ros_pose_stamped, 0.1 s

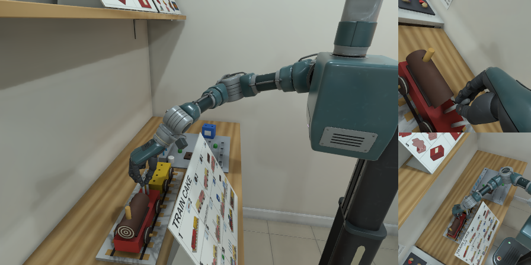R 553 145 147, 7 5 -100, 75 66 8, 0, tips 16 39 125, 24 51 125, 6 54 126, -10 41 62, -21 39 56. Base. Camera 191 674 615, 29 -86 -43, -94 -33 3
pose: {position: {x: 0.5528, y: 0.1449, z: 0.1472}, orientation: {x: 0.411, y: 0.911, z: 0.036, w: 0.021}}
gripper: {position: 0.0000}
thumb: {thumb_x: 0.0156, thumb_y: 0.0391, thumb_z: 0.1245}
index: {index_x: 0.0238, index_y: 0.0512, index_z: 0.1255}
middle: {middle_x: 0.0059, middle_y: 0.0537, middle_z: 0.1257}
ring: {ring_x: -0.0096, ring_y: 0.0412, ring_z: 0.0618}
little: {little_x: -0.0212, little_y: 0.0395, little_z: 0.0562}
base: {forward: 0.0000, left: 0.0000, turn_left: 0.000}

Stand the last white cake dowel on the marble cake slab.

pose: {position: {x: 0.5530, y: 0.1442, z: 0.1389}, orientation: {x: 0.411, y: 0.910, z: 0.036, w: 0.021}}
thumb: {thumb_x: 0.0163, thumb_y: 0.0434, thumb_z: 0.1233}
index: {index_x: 0.0237, index_y: 0.0495, index_z: 0.1252}
middle: {middle_x: 0.0066, middle_y: 0.0508, middle_z: 0.1245}
ring: {ring_x: -0.0097, ring_y: 0.0413, ring_z: 0.0616}
little: {little_x: -0.0210, little_y: 0.0395, little_z: 0.0562}
